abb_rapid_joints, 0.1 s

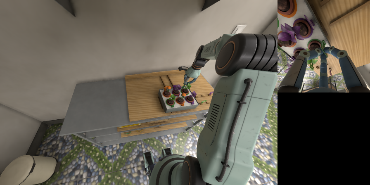R joints 28 31 84 6 57 28, 489 -255 136, 2 1 -100, 52 -86 0, 0, tips 0 -7 146, 8 4 147, -6 3 146. Torso joints 247. Base. Camera 48 198 668, 60 -10 -79, -16 -99 0
MoveAbsJ [27.7,30.5,83.5,6.4,57.0,28.1], vmax, fine, tool0;
g_MoveTo 0.0;
Set_thumb [0.0,-7.2,145.9];
Set_index [8.1,4.4,146.8];
Set_middle [-6.0,2.9,146.0];
Set_torso [247.2];
Set_base [0.0,0.0,0.0];

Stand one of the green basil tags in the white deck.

MoveAbsJ [28.0,30.6,84.2,7.3,56.1,27.3], vmax, fine, tool0;
Set_thumb [0.0,1.6,140.9];
Set_index [-6.6,-4.2,137.6];
Set_middle [7.2,-3.7,138.0];
Set_base [0.0,-0.1,0.0];
